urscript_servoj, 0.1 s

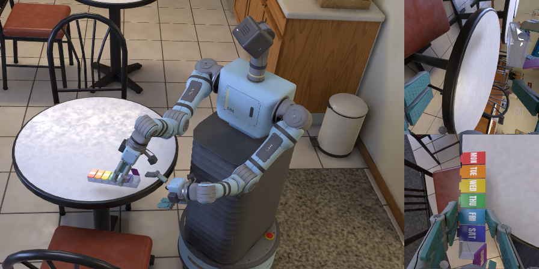R joints 73 -15 54 -25 -113 68, 599 -150 916, 26 -25 -93, -90 -42 -14, 45. L joints 41 -11 77 51 -92 33, 520 -66 848, 14 -88 -45, 14 -43 89, 120. Torso joints 198. Camera 1460 752 2143, -64 -43 -64, -62 78 9
servoj([1.2794, -0.2656, 0.9403, -0.4281, -1.9704, 1.1894]) # right
rq_move(159) # right
servoj([0.7166, -0.1990, 1.3357, 0.8979, -1.6070, 0.5796]) # left
rq_move(0) # left
set_torso([0.198])

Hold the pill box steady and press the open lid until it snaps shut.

servoj([1.2789, -0.2651, 0.9458, -0.4190, -1.9730, 1.1917]) # right
rq_move(169) # right
servoj([0.6734, -0.2158, 1.3639, 1.0116, -1.5532, 0.6363]) # left
